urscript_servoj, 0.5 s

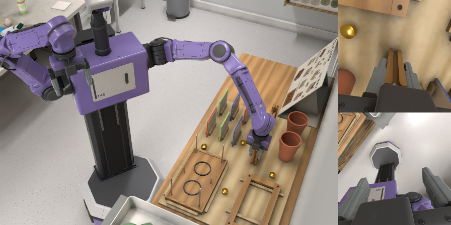R joints 170 28 50 75 41 -159 107, 374 -200 600, 0 0 -100, 0 -100 0, 94. L joints 115 46 27 67 -32 -70 -34, 571 467 77, 0 0 -100, -80 -60 0, 30. Torso joints 760. Base. Camera 1375 -339 1454, -63 30 -72, 45 89 -1
servoj([2.9599, 0.4876, 0.8787, 1.3131, 0.7148, -2.7815, 1.8685]) # right
rq_move(0) # right
servoj([2.0004, 0.7994, 0.4639, 1.1626, -0.5602, -1.2183, -0.5939]) # left
rq_move(174) # left
set_torso([0.760])
set_base([0.000, 0.000, 0.0000])

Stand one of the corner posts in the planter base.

servoj([2.9625, 0.4900, 0.8783, 1.3162, 0.7149, -2.7814, 1.8691]) # right
servoj([2.1379, 0.8137, 0.4327, 1.2141, -0.5336, -1.3184, -0.5428]) # left
rq_move(254) # left
set_base([0.000, 0.000, -0.0003])
